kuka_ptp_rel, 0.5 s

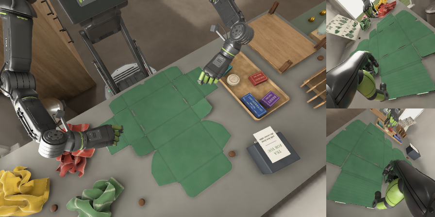R joints 41 39 -33 72 91 -79 -69, 518 -234 62, 1 13 -99, 18 98 12, 29, tips 16 16 107, 16 78 107, 6 44 75, -10 40 66, -22 39 60. L joints 46 44 -46 74 99 -71 -67, 517 231 63, 1 -11 -99, -20 97 -11, 29, tips 16 -16 107, 16 -78 108, 6 -44 75, -10 -40 66, -21 -39 60. Torso joints 409. Base. Camera 794 -122 741, -36 16 -92, 53 84 -6

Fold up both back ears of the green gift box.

R: PTP_REL {A1 15.33, A2 -18.31, A3 -4.09, A4 -35.73, A5 -4.83, A6 2.68, A7 -13.61}
R: GRIP(29.0)
L: PTP_REL {A1 11.09, A2 -19.32, A3 -3.45, A4 -32.53, A5 -2.25, A6 0.50, A7 -11.81}
L: GRIP(29.1)
